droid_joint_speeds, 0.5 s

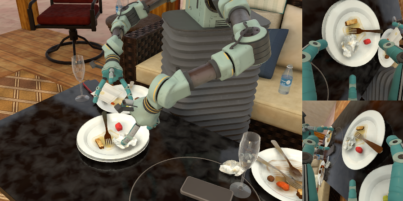R joints 65 3 -95 73 106 -19 147, 499 262 121, 10 90 -43, -5 -43 -90, 142, tips 0 -82 147, 71 41 147, -71 41 146. L joints 57 82 -76 78 -70 67 -96, 453 506 131, 34 -51 -79, 46 -65 61, 115, tips 0 67 147, 56 -33 147, -56 -32 147. Torso joints 244. Camera 549 1342 724, -16 -85 -51, -98 18 1

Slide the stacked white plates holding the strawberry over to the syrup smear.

[0.24, 0.11, -0.16, 0.24, -0.12, 0.13, 0.30, 0.00, 0.000, 0.000, 0.000, 0.000, 0.000, 0.000, 0.000, 0.000, 0.000, -0.12, 0.26, -0.07, 0.81, -0.76, -0.78, 1.84, 0.16, 0.000, 0.002, -0.001, 0.000, 0.000, 0.000, 0.000, 0.000, 0.000, 0.000]
